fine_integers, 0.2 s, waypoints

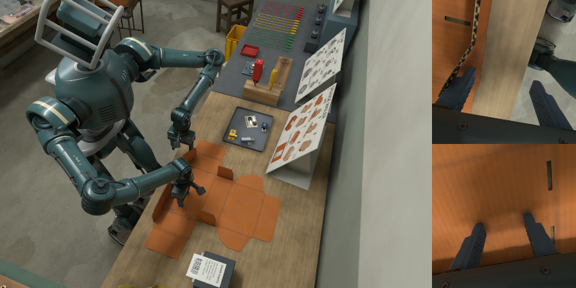R 445 -78 15, 1 0 -100, 16 -99 0, 51. L 314 119 34, 0 0 -100, -99 -15 0, 72. Base. Camera 804 -584 1100, -27 58 -77, 88 47 5
44507,-7796,1478,-31294,-2598,-109,5071,31413,11855,3449,-23774,20533,-75,7204,0,0,0

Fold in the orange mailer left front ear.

44466,-7710,205,-31181,-2609,-54,5041,34092,10042,3457,-23770,20629,-112,7223,2,-3,-2
